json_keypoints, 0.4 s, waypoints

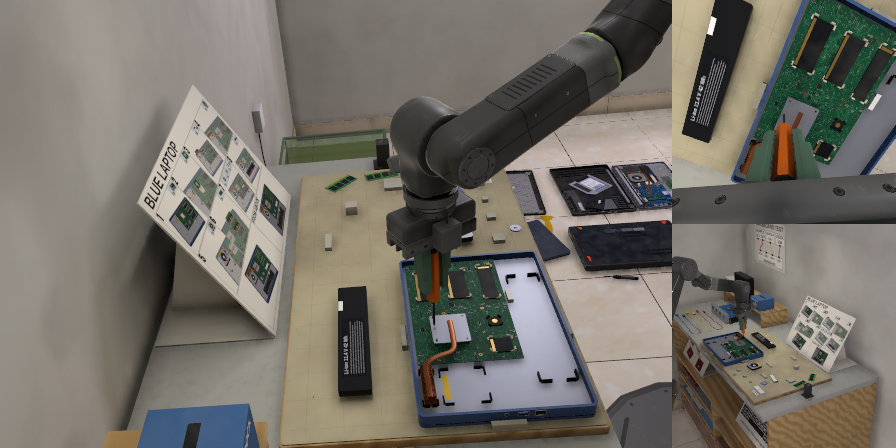R 486 446 131, 0 -1 -100, -57 -82 1, 17. Base. Camera 226 1138 724, 42 -72 -55, -89 -44 -10
{"arm": {"points": [485.6, 446.8, 251.2, 496.1, 461.1, 131.1, 475.0, 431.0, 131.3]}, "base": [0.0, 0.0, 0.000]}

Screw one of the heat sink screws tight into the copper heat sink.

{"arm": {"points": [485.4, 445.6, 251.3, 482.3, 455.1, 131.3, 488.0, 435.8, 131.3]}, "base": [-0.1, 0.1, 0.000]}
